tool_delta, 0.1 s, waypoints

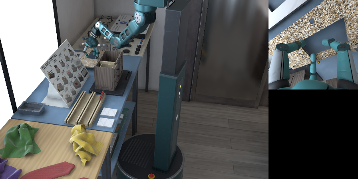R -305 1064 2121, 0 100 0, 93 0 36, 53, tips 0 -34 151, 33 19 152, -28 16 152. Base. Camera 1120, 1 54 84, 100 -1 0

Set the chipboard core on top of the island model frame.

R500500479500500500546t500473502i500500500m464521500
